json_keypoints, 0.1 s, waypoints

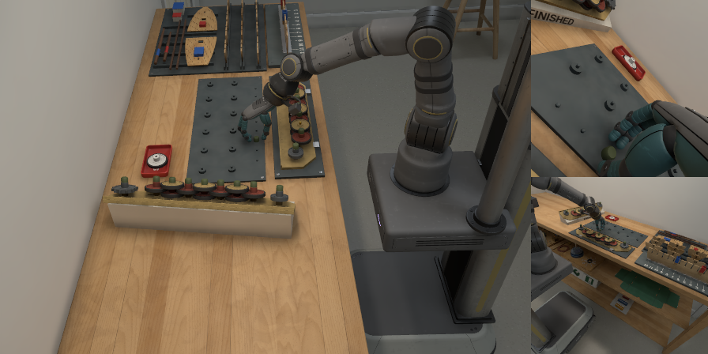R 477 -68 841, 0 0 -100, 100 2 0, 24, tips 13 21 105, 20 58 106, 6 58 106. Base. Camera 427 983 1673, 2 -73 -68, -100 0 -4
{"arm": {"points": [477.5, -68.2, 961.1, 455.2, -68.5, 841.1, 499.3, -67.7, 841.1], "thumb": [13.0, 20.9, 104.8], "index": [20.0, 57.5, 105.6], "middle": [5.7, 57.6, 105.5]}, "base": [0.0, 0.0, 0.000]}

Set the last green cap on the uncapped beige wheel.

{"arm": {"points": [477.6, -68.9, 958.4, 455.2, -68.8, 838.4, 499.3, -67.7, 838.3], "thumb": [12.3, 21.2, 104.9], "index": [20.8, 57.3, 105.6], "middle": [5.6, 56.8, 105.5]}, "base": [0.6, 0.8, 0.000]}
